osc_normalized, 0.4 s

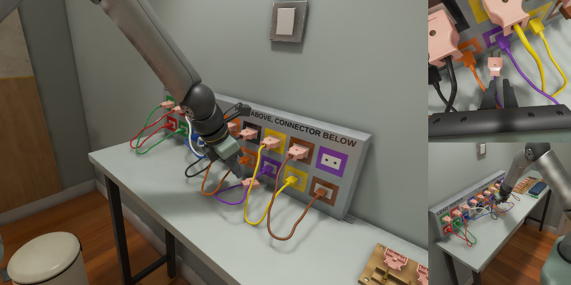R 612 -195 66, 46 -19 -87, -37 -93 1, 12. Camera 155 -543 403, 66 63 -41, 70 -71 4

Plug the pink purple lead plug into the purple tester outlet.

[0.088, 0.033, -0.124, -0.002, 0.004, -0.004, 0.32]
